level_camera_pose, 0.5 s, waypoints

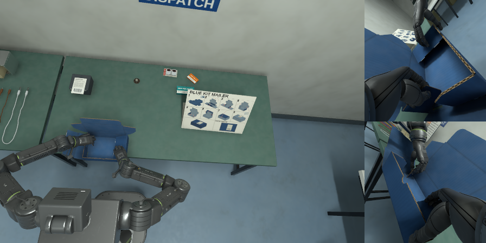R -214 1370 295, -8 98 17, -50 -19 84, 75, tips 13 -5 104, 18 83 105, 3 83 105, -10 85 102, -23 82 89. L -390 1380 375, 1 97 23, -96 8 -28, 0, tips 13 -37 103, 18 -48 107, 4 -47 106, -10 -47 101, -17 -29 85. Base. Camera 2227, 11 93 36, 99 -12 0
R447843324492598517450481584075t500500500i500500500m500500500r500500500l500500500 L402845344501597523404508472000t500500500i500500500m500500500r500500500l500500500 B500500500

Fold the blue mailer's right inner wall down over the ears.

R451843325492599509434488574081t500497501i500502500m500506500r499505501l500502499 L403848344501598519404506472000t502486494i498515494m500507497l494488506
